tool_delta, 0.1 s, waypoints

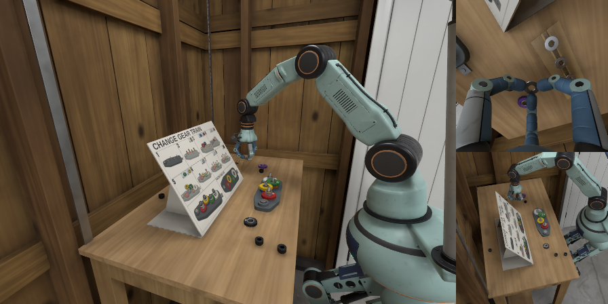R 87 335 992, 0 100 0, -23 0 97, 20, tips 0 -19 132, 15 9 133, -15 8 132. Base. Camera 404, -1 29 96, 100 2 0

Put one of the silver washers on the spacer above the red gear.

R502455496500500503485t500508495i490494493m511494493 B500500500
